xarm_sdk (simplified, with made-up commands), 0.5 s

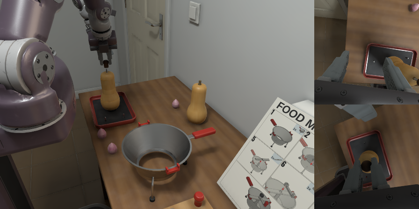R 295 213 236, 8 37 -92, 98 -18 1, 21. L 336 347 231, 34 -3 -94, -9 -100 0, 70. Base. Camera 138 -673 574, 33 78 -52, 92 -39 0
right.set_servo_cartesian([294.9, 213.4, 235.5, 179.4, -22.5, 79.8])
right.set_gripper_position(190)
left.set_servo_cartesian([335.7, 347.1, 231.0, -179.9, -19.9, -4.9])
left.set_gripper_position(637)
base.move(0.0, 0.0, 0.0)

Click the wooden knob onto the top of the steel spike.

right.set_servo_cartesian([295.0, 212.7, 238.3, 179.4, -22.5, 79.8])
right.set_gripper_position(0)
left.set_servo_cartesian([335.7, 347.2, 230.9, -179.9, -19.9, -4.9])
base.move(0.1, 0.0, 0.0)
